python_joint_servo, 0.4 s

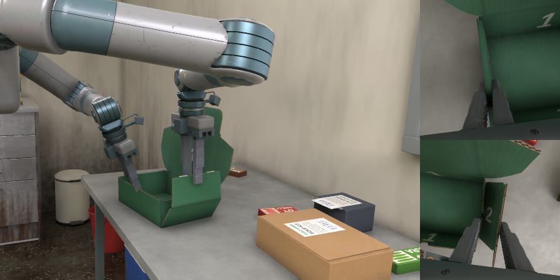R joints 82 42 -98 119 -106 80 -104, 521 -181 135, 6 1 -100, 6 -100 0, 37. L joints 58 29 -95 126 34 -95 101, 479 86 40, 37 2 -93, 7 -100 0, 9. Torso joints 791. Base. Camera -39 -1078 434, 55 81 -19, 83 -56 4
right.servo_j([1.428, 0.730, -1.713, 2.082, -1.841, 1.401, -1.818])
right.gripper.move(0.037)
left.servo_j([1.012, 0.504, -1.655, 2.198, 0.587, -1.655, 1.760])
left.gripper.move(0.009)
torso.move(0.791)
base.move(0.000, 0.000, 0.000)

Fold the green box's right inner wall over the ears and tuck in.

right.servo_j([1.487, 0.903, -1.699, 2.157, -1.774, 1.419, -1.929])
right.gripper.move(0.020)
left.servo_j([1.012, 0.503, -1.655, 2.196, 0.587, -1.653, 1.759])
left.gripper.move(0.006)
